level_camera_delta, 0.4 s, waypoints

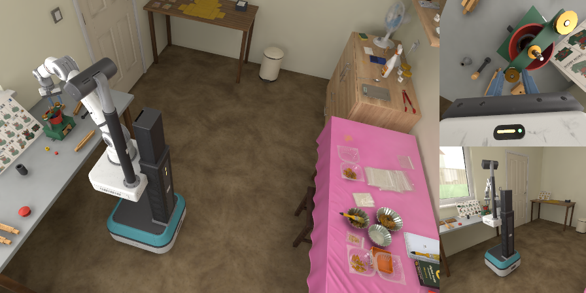R -945 1248 1336, 1 100 0, -86 1 -51, 37. Base. Camera 1441, 6 77 64, 100 -7 0

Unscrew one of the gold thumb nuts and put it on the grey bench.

R501500500500598500500 B499500500
